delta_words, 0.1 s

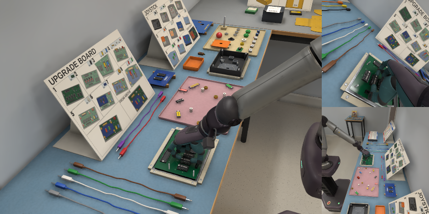R 59 678 679, 0 100 -1, -92 1 39, 16, tips 17 25 107, 18 68 108, 6 45 65, -10 42 59, -22 41 53. Base. Camera 693, -2 57 82, 100 3 0

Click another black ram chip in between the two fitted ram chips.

R right 0 close 1t500500500m500500500r500499501l500500500
